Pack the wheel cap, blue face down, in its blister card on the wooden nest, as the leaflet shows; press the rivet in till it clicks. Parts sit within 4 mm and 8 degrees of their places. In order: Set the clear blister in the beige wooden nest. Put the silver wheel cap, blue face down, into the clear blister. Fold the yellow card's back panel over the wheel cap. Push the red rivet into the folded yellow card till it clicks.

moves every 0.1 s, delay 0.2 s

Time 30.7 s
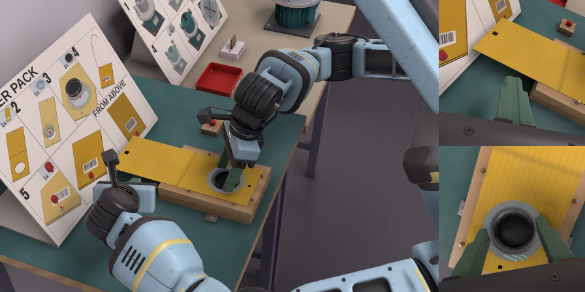C543 R504719461471596496484500599060e568685521 L459715453505553585600500494000e514687355

L505522520
L506510521
L505494517
L502480509e496487502
L503471502
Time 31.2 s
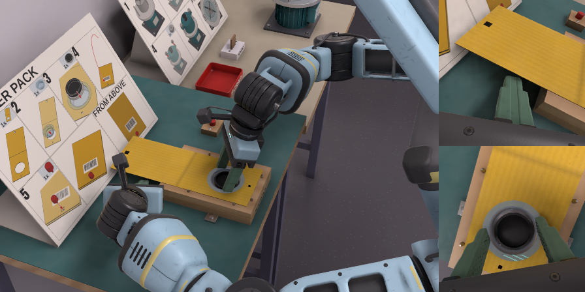C543 R504719461471596496484500599060e568685521 L461725462505553585600500494000e515693362

L508469498
L514470496
L518474494
L520479493
L521485493
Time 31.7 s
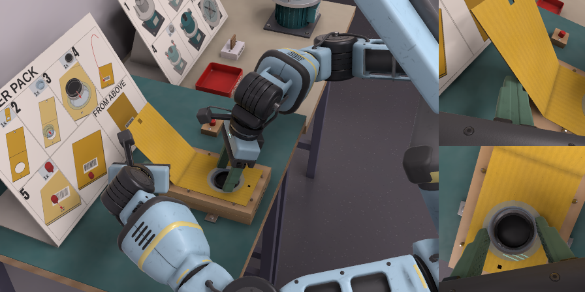C543 R504719461471596496484500599060e568685521 L466710462505553585600500494000e513686358

L517492494
R501501501 L512496496
R505495502500501500500 L509499497e501496492
R512487506500503500472 L509500497
R521481518500505501500 L509501496
